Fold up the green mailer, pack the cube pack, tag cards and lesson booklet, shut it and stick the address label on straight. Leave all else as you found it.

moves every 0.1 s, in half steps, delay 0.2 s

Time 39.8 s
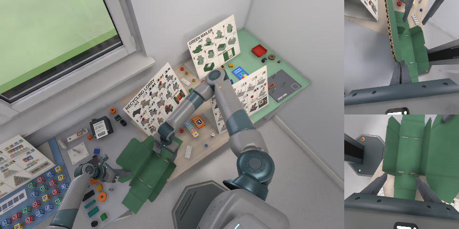C566 R472777310488597478418503557102e543689377 L423772286552585509575459449002e393682202

hold
hold
hold
hold
hold
R501502502
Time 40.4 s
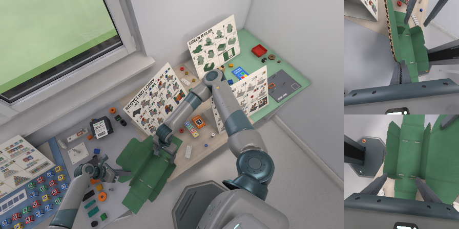C566 R472777309488597477418503557102e542689377 L423772286553585509575459449002e393682202

hold
hold
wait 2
R501518502501498504507
R500534506502494506500
R502542506
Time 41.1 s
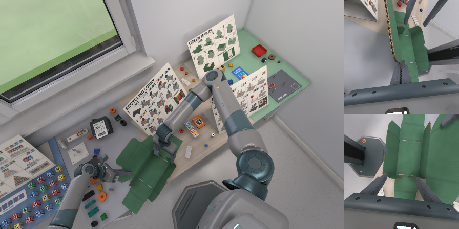C566 R471778310488597477418503557104e542689377 L423772286553585509575459449002e393682202

R499536504
R493524504497500497500
R486512507496500493482 L508514497
R477508514495500491500
R472512518498500494475e473496496 L508514497
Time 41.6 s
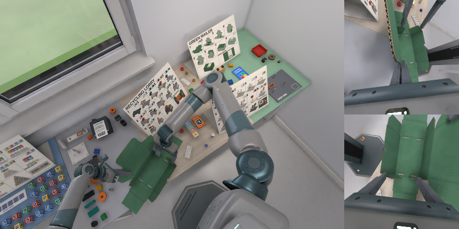C566 R471783310489596476416504555094e542692377 L423772286552585509575459449002e393682202

R472514518503500501500e482498498
R476516517507500508479 L508514497
R481516513508500512500
L506514498503500501538
R495510504
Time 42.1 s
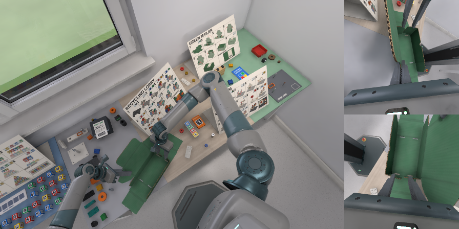C566 R467784314489596475416505555047e539691376 L423772286552585509575459449002e393682201

hold
hold
L495494491
L472492455e489488462
L444490411503500501515e480484422
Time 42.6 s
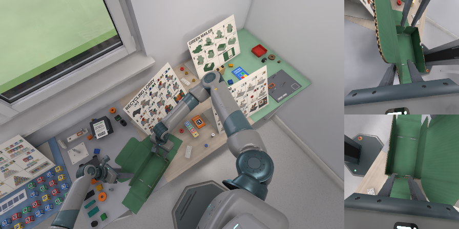C566 R466784314486596476416501555048e540691376 L424773285552585510575459448040e393683201

L430494376508502504500e475482379
L439500365517508507539e480488355
L473518385531516515500
L510536412544522523540
L542548437554526528537
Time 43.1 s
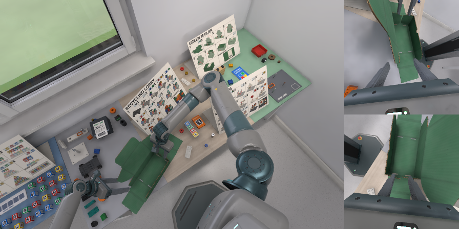C566 R466784314486596477416501555048e541691376 L413774263548586517575469441106e389680178

L553548452556528527500
L544534468543520519500
L526516483525512510500
hold
L504500501
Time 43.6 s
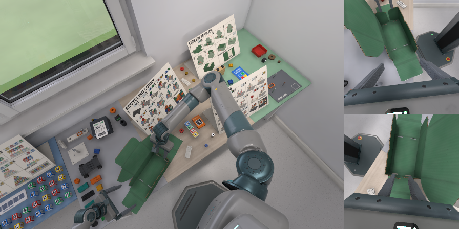C566 R466784314486596477416501555048e540691376 L421781255539585536567500426128e392685156

hold
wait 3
L501500502
hold
hold
hold
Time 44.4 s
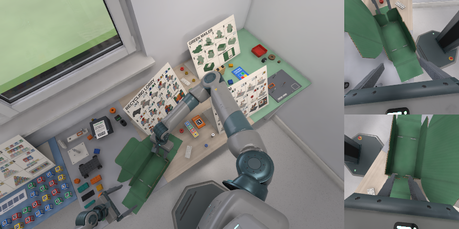C566 R466784314486596477416501555048e540691376 L421782256539585536567500426128e392686156

R504508499 L513528513
R504508499499502496503 L526558525e500530544
L536582536e504548560
R504508499498500494500 L540586537499500503500
L541566520491500511500
L544540498483500519500
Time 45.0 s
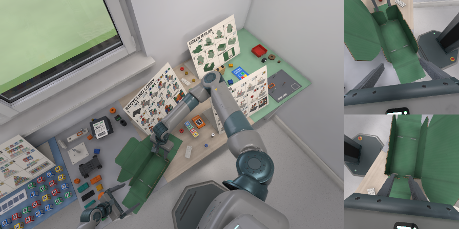C566 R466784314487596476416502555050e540691376 L425792260540585536567500426128e392692163

L543516483479500524500
R504508499 L541506477476498527500
L535506490477486525500
L527506504476474523493
L521506518477464520500
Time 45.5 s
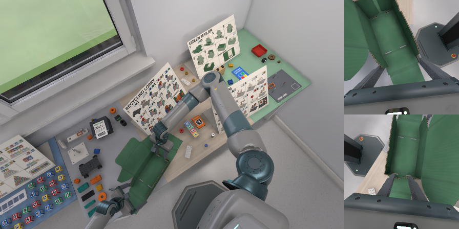C566 R466784314488596476416503554050e540691376 L432797259528593525568500426128e391690174

L519504523479462518500
L513502519486472513500
L508500510492484507500
L505500502
L502500499500500500494
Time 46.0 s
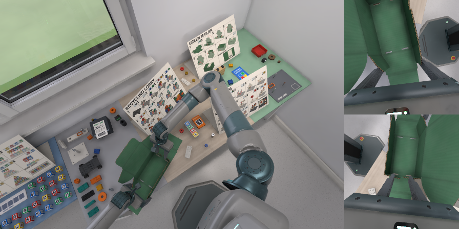C566 R466784314488596476416503554050e540691376 L436798262511598517582501443121e392693186

hold
hold
L502500499499500498500
hold
hold
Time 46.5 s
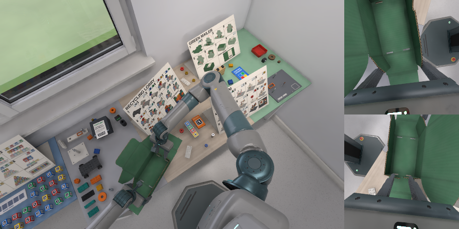C566 R466784314488596476416503554050e540691376 L436798262510598516583501444116e393693186

hold
hold
L498500501500498500500
L496504501502496499490
L492504501502492499490
L492506503500492500490
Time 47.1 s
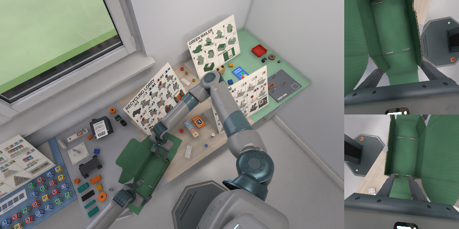C566 R466784314488596476416503554050e540691376 L436799262510598516583501444116e393693186

L498504511494494502490
L508502523489496506490e508496559
L519500536489498506490
L525500542493500504490
L522498535499500503490
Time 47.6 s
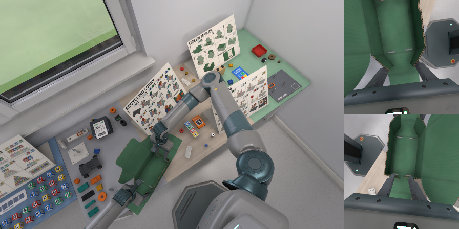C566 R466784314488596476416503554050e540691376 L435800264508599514585500448086e393693191

L513498521500500500465
L508498510
hold
hold
L503498503502500499478
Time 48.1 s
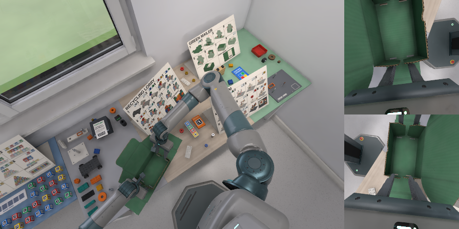C566 R466784314488596476416503554050e540691376 L438800269507599511586500448042e395694197

L508498512
L517498524503500501507
L522498533
L524500538500500500523
L523500536
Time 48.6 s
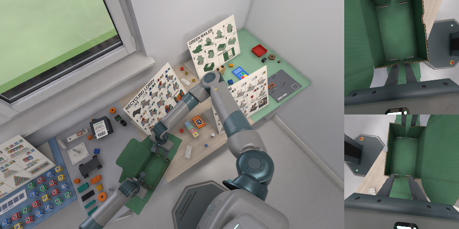C566 R466784314488596476416503554050e540691376 L440800272507599512586500448027e396695199

L520500533500500500520
L517498526
L512498517500500500507
L508498510
hold
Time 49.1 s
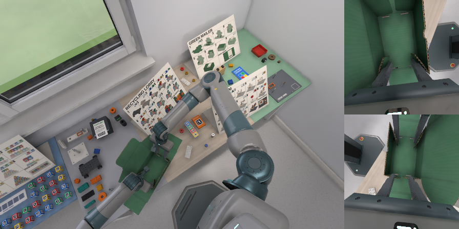C566 R466784314488596476416503554050e540691376 L443800278507599512586500448075e398696206

L503500503
L502500499502500499490
L498500494502500499490
L492500484500500500490
L483498468500500500490
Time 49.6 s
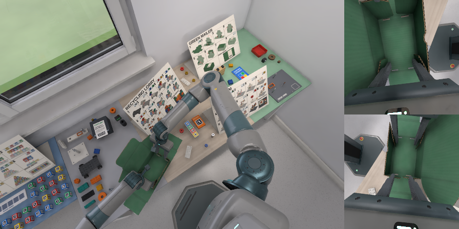C566 R466784314488596476416503554050e540691376 L444800279507599512586500448064e398696206

L474498456500500500490e484486461
L467498446500500500489
R504510499501500497497 L465498440500500500511
L458492428499500503500
R501510497501498496497 L451484420495500504534
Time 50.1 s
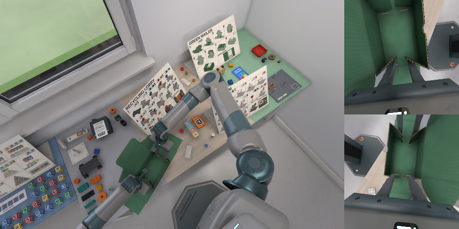C566 R466784314488596475416503554050e540691376 L440799272507599512586500448046e395694198

R501510497499496496500 L450482416489500506500
R501510497499494496500 L453484419486500507535
L454490423482500510500e488468472
L459492430482500510500e490472478
R502510499501498497500 L470494449e494478489
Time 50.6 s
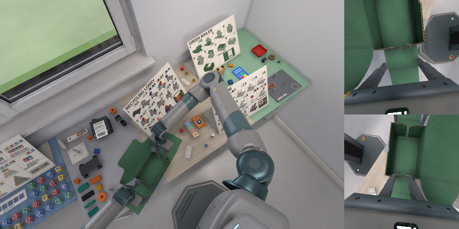C566 R466784314490596474415505553043e539691376 L431797257504600507586500448128e392689186

hold
L494498487496500501500
hold
hold
L500498500
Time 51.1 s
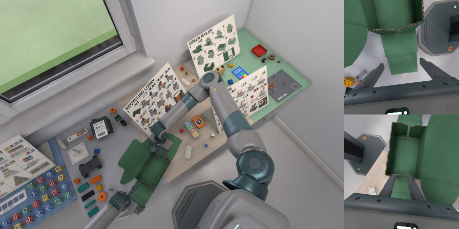C566 R466784314491596474415506552043e539691376 L426796249500600500586500448128e391686184

L502510499
L504528501
L506540500
L504536501
L502522499501500502491
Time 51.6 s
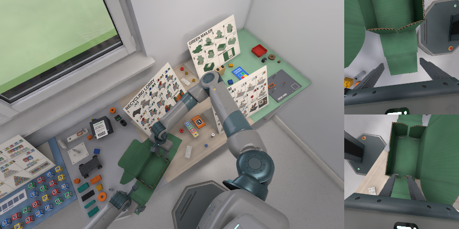C566 R466784314491596474415506552043e539691376 L426800249500600500586500448128e391688185

hold
hold
hold
L500500500500500500491
hold
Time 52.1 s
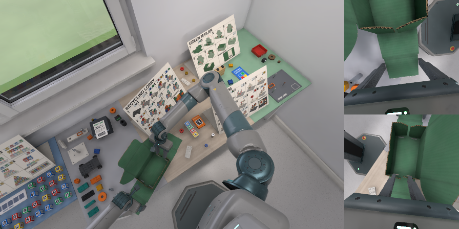C566 R466784314491596474415505552043e539691376 L426803249499600500586500448119e392690186

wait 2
L503490501500500500494
L503472503
L505448509
L512424517
L519412531
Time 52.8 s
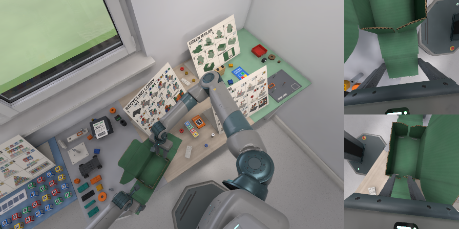C566 R466784314491596475415506552043e539691376 L426799249499600499586501448115e392689186

L528408545e496448537
L537414559e499448553
L542426568
L538444561
L526466540
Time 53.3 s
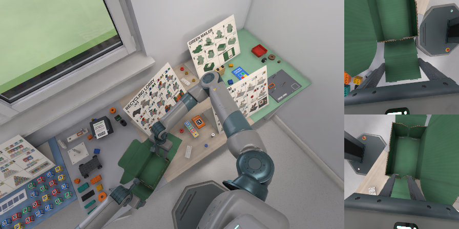C566 R466784314491596474415506552043e538691376 L431783257499600499586500448116e391679193

L512484517502500499515
L502496499
L487496475501488497492
L467486442502466495484
L456484420504438492474
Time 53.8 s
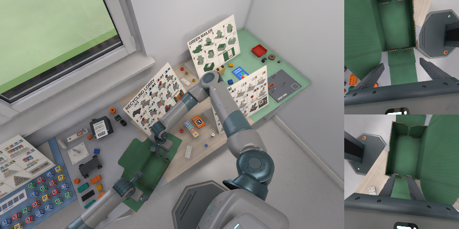C566 R466784314491596474415505552043e539691376 L434779262499600500586500449110e391677197

L455490418504410488500e487508369
L463502428504392486460e494518377
L468508439504382486472
L470510445504378486468
L470510445504376486500
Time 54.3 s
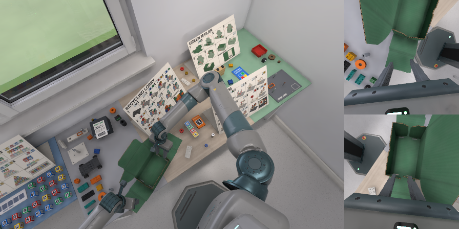C566 R466784314491596475415505552043e539691376 L426778247506600504600494505056e389679174

L468510445503376484472e517526389
L468512443503376484500e521524389
L474510454504398488500e520518411
L483506470502434493500
L493502486501468497500
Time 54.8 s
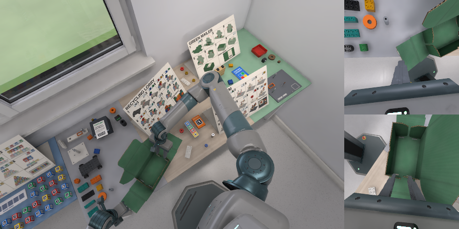C566 R466784314491596475415505552043e539691376 L420780237509599513562484577000e392684151

hold
hold
hold
L499536504
L501568508501502497500
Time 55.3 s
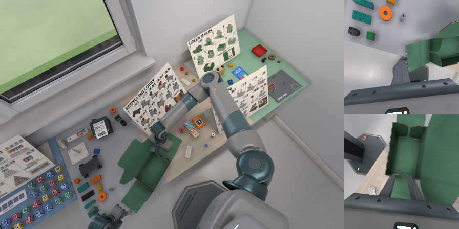C566 R466784314491596474415506552043e538691376 L419780235508599515551483585000e393685148

L510576524
L519552538
L530500549507500496500
L531456553514500493500e494488519
L539430565523500488500e494480502
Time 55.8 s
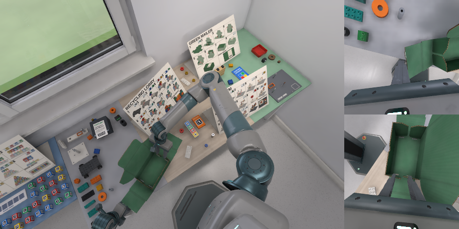C566 R466784314491596475415506552043e539691376 L421791240510598515551482584000e393692154

L548428577528500484524
L547444575530500481500
L539458565528500482525
L538472561
L542484568513500494510
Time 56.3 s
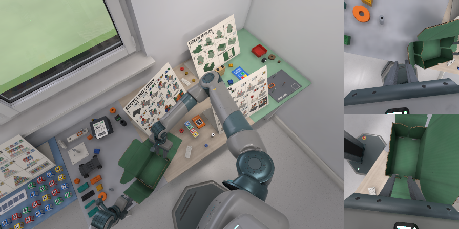C566 R466784314491596474415506552043e538691376 L429779253520593531548463579041e393690154

L551500580
L555518587e500534597
L555534585
L549546574498500501500
L538552555491500505500
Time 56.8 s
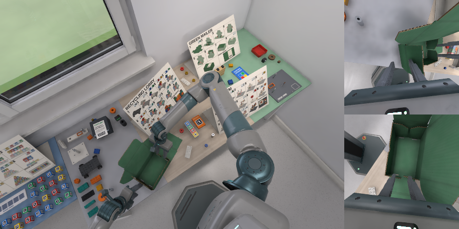C566 R466784314491596474415506552043e538691376 L438779268522591536547457577051e393696167

L526550538482500510494
L515544520472500518500
L506538506465500521491
L499528498465500522500
L498526494469500519495
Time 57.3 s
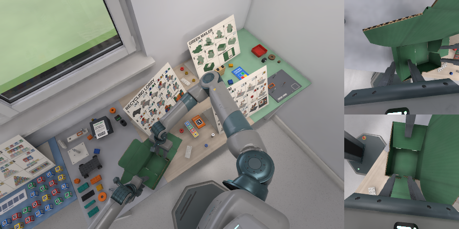C566 R466784314491596474414505552043e538691376 L443788275515596525550471582036e395701186

L496522495472500518496e513490580
L499524496474500515497
L498526494472500518500
L498528494472500518500
L498524494
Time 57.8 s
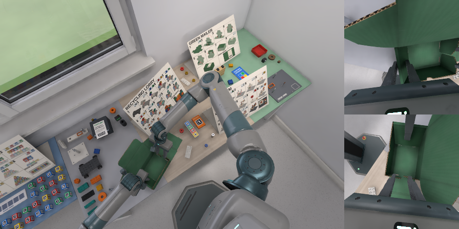C566 R466784314491596474415506552043e538691376 L442793275503600505552494585028e398699203

L496516493495500504481
L495506491507500496500
L493506486509500495490
L493504486501500497490
L494502487494500502492
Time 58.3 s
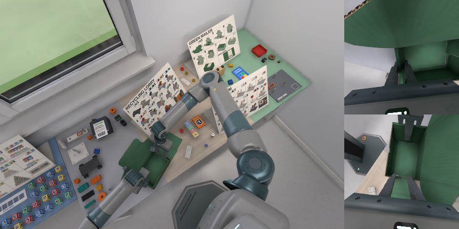C566 R466784314491596474415506552043e538691376 L442795274502600503552497586017e399700204

L494502489491500505492
L497502492493500504495
L498502494496500501495
L498502494500500500500
hold
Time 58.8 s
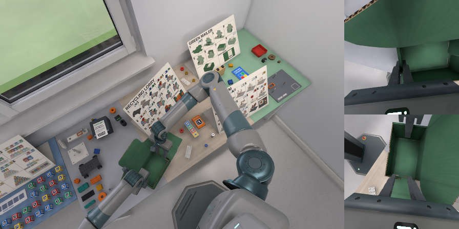C566 R466784314491596474415506552043e538691376 L441795273500600500552500586009e399700205

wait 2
L499504498500500500507
L502508499
L502516499
L502522499
L502524499
L502520499502500499515
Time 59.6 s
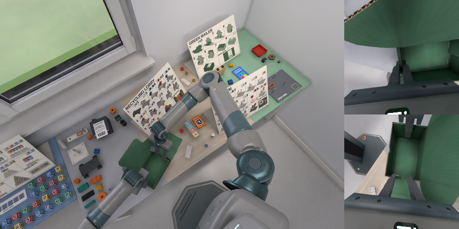C566 R466784314491596475415506552043e538691376 L441795273500600500552500586009e399700205

L502514499
L500488500
L501452497e488464502
L499420498e482444502
L500396500e480432503
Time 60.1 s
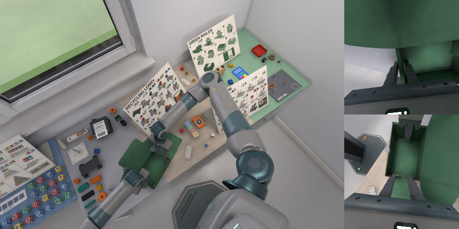C566 R466784314491596474415506552043e538691376 L441797274500600500552500586025e399701205

L500394500500500500488
L502420499
L502456499498500501478
L502490499
L500508500
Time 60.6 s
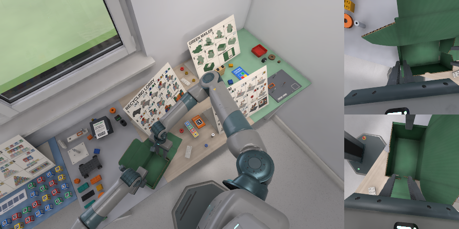C566 R466784314491596474415506552043e538691376 L441779274500600501552499586000e396690205

L500518500
L500524500
L502530499
L501532497
L501526497
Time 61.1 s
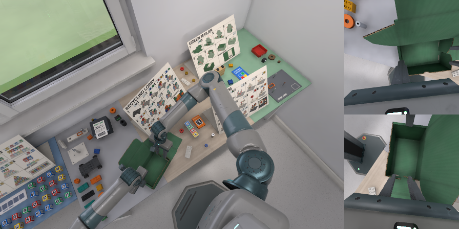C566 R466784314491596474415506552043e538691376 L442781274500600500552500586000e397692206

hold
hold
hold
hold
R503482497 L499520496505500496500
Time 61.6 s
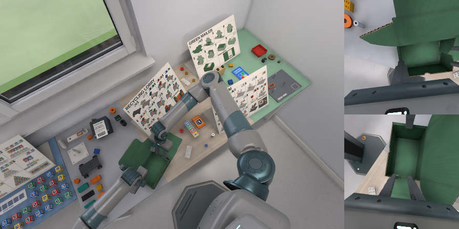C566 R466784314491596475415505552043e538691376 L442782274500600500552500586000e397692206

R508460504499500498503 L499518496510500492500
R528456537 L499516496514500491500
R548468577504500499530 L501512496516500490500
R561498602515500495500
R559520604526500491533e539478510 L501512497
R548540589536498488500
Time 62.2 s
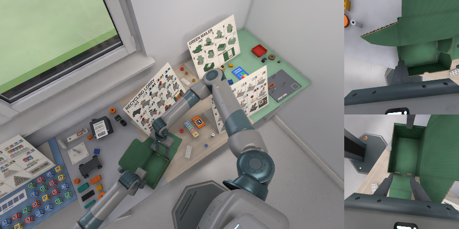C566 R471779321491597475415506552076e547686379 L442782274505600507552492585000e395694199

R536554572540498486521
R523576549532498489500
R514590529521500493500
R507574514511500496500
R504544505
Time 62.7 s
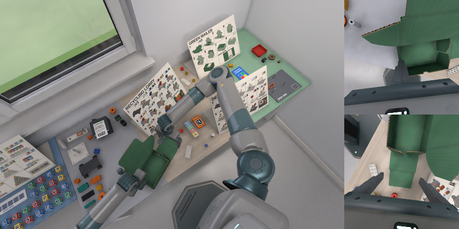C566 R479789337499600496414501552128e546688378 L442782274505599509552490585000e395694198

hold
hold
hold
R499520498
R499536498
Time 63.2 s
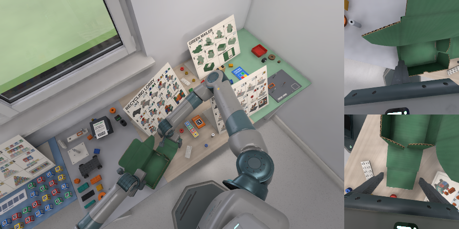C566 R479796338500600500414500552128e545691377 L442782274505599509552490585000e395694198

R501542497
R501530497503500501492
hold
R500506500
R500502500500500500500
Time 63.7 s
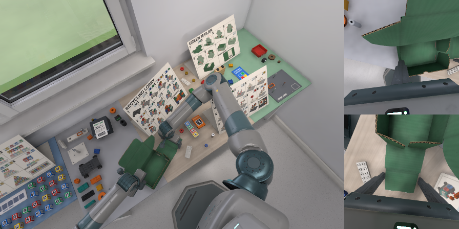C566 R479802338500600500414500552120e544695376 L442782274505599509552490585000e395694198

R500500500500500500491
hold
R500496500
R499482498
R498462494500500500493
R493436486500500500504e494466508
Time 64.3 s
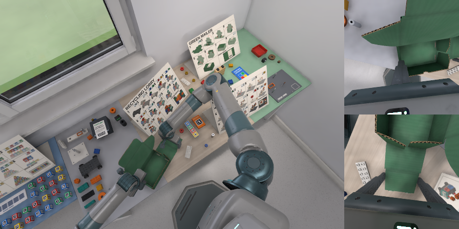C566 R479802338500600500414500552115e544695376 L442782274505599509552490585000e395694198

R487418475
R478408461
R469410447
R461420435
R459432431
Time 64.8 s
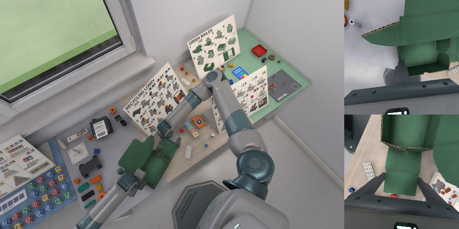C566 R478789335500600501415500552115e541688377 L442782274505600509552490585000e395694198

R469454447
R483474468498500501515
R497492491
R507498508498504501484
R526492540498522501500
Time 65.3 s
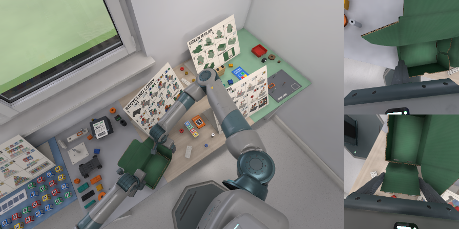C566 R472779325500600501415500552128e534686376 L441782274505599509551490585000e395694198

R542484568496546499460e581478521
R549486576491576499472
R547494568487600498470 L501512496500500500500
R541504558484614497500
R537510553484622497472
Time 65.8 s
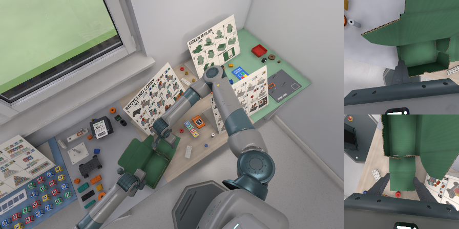C566 R478777334500600497431502573069e548683379 L442782274505599509551490585000e395694198

R535510552486622496500e582500504
R535512552486624496472
R533510552484624497500
R532510550484618497500
R523506536489586498500
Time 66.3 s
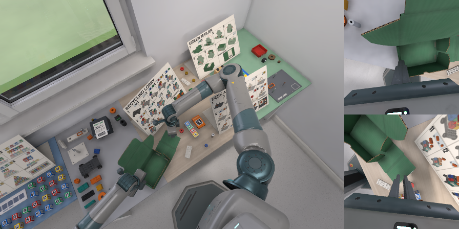C566 R485779345495599488507512599000e565684380 L442782274505599509551489585000e395694198

hold
hold
hold
hold
hold
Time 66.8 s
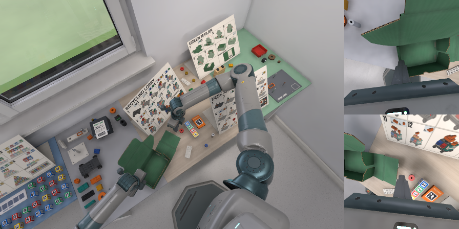C566 R488781351491598485551518584000e572684379 L442782274505599509551489585000e395694198

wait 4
R497534499
R493568498
R484578484499498498500e456538496
R474556469e453530497
R470502455495498504500
